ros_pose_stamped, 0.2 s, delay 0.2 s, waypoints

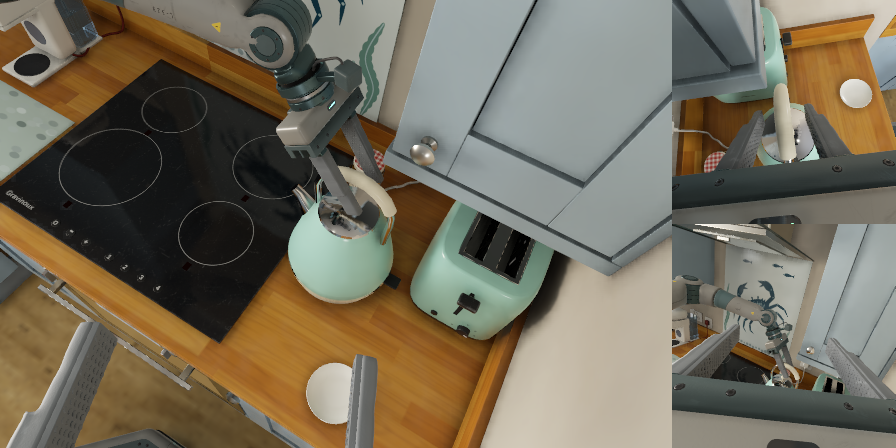R 466 83 577, 37 93 -7, 93 -36 7, 128. L 672 375 262, 41 -41 -82, -70 -71 0, 60. Camera 489 25 811, 20 47 -86, 96 -25 8
right_pose: {position: {x: 0.4663, y: 0.0830, z: 0.5772}, orientation: {x: -0.592, y: -0.431, z: -0.576, w: 0.364}}
right_gripper: {position: 0.1280}
left_pose: {position: {x: 0.6718, y: 0.3746, z: 0.2622}, orientation: {x: 0.881, y: -0.362, z: 0.280, w: 0.117}}
left_gripper: {position: 0.0599}

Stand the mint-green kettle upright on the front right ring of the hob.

right_pose: {position: {x: 0.4667, y: 0.0831, z: 0.5772}, orientation: {x: -0.592, y: -0.430, z: -0.576, w: 0.364}}
left_pose: {position: {x: 0.6718, y: 0.3750, z: 0.2622}, orientation: {x: 0.883, y: -0.356, z: 0.284, w: 0.115}}
left_gripper: {position: 0.0002}
